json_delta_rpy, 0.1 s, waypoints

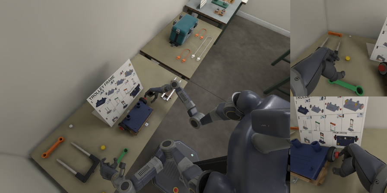R 539 -177 51, 1 67 -74, 100 -1 0, 30, tips 15 18 125, 12 83 125, 6 44 74, -10 40 66, -22 39 60. L 490 327 94, 36 -52 -77, -82 -57 0, 27, tips 16 -18 124, 15 -76 125, 7 -44 74, -10 -40 66, -21 -39 59. Base. Camera 347 325 1016, 21 -45 -87, -82 -57 10

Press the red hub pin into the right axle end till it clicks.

{"right": {"position": {"x": 0.5, "y": 2.7, "z": 1.0}, "rotation": {"roll": -0.3, "pitch": -0.3, "yaw": 0.0}, "grip": 0.13, "thumb": {"thumb_x": -0.5, "thumb_y": -0.1, "thumb_z": -0.4}, "index": {"index_x": 6.0, "index_y": -21.0, "index_z": -1.0}, "middle": {"middle_x": 0.0, "middle_y": 0.0, "middle_z": 0.1}, "ring": {"ring_x": -0.1, "ring_y": 0.1, "ring_z": 0.1}, "little": {"little_x": 0.4, "little_y": 0.1, "little_z": 0.1}}, "left": {"position": {"x": 0.1, "y": 2.8, "z": -1.4}, "rotation": {"roll": -0.3, "pitch": 0.0, "yaw": 0.0}, "grip": 0.29, "thumb": {"thumb_x": 0.1, "thumb_y": -0.1, "thumb_z": 0.0}, "index": {"index_x": 0.1, "index_y": 0.6, "index_z": 0.0}, "middle": {"middle_x": 0.0, "middle_y": 0.1, "middle_z": -0.5}, "ring": {"ring_x": 0.0, "ring_y": 0.0, "ring_z": 0.2}, "little": {"little_x": -0.3, "little_y": -0.3, "little_z": -0.9}}, "base": {"forward": 0.0, "left": 0.3, "turn_left": 0.1}}
